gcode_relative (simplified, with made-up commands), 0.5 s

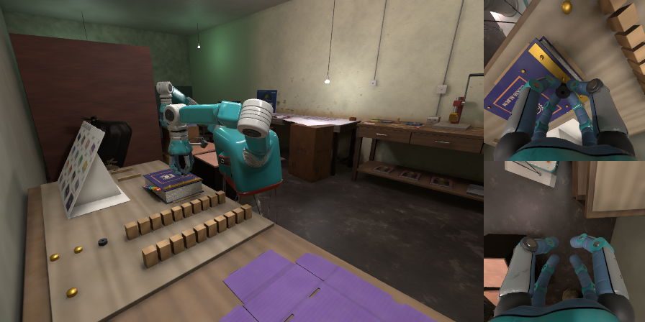R 389 -291 203, -1 0 -100, 89 -46 0, 28, tips 0 -21 123, 21 0 123, 0 21 124, -21 0 123. L 384 308 113, 0 0 -100, -41 91 0, 16, tips 0 13 122, 16 0 124, 0 -16 123, -14 0 123. Base. Camera 452 1148 410, -32 -90 -30, -94 34 -1

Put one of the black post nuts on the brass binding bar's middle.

T1 G91 G1 X0.0 Y0.0 Z0.0 A0.0 B0.0 C0.0 S28.2
T2 G91 G1 X0.6 Y-0.2 Z-16.3 A0.0 B0.0 C0.0 S1.1
